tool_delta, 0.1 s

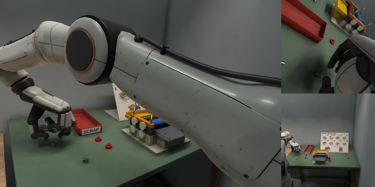R -279 306 565, 5 99 -11, 91 0 41, 12, tips 24 42 154, 25 91 157, 9 62 106, -14 57 94, -30 55 84. Base. Camera 335, 2 20 98, 100 -8 0

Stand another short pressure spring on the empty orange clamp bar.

R499498500500507508501t500500500i500500500m500500500r500500500l500500500 B500500500
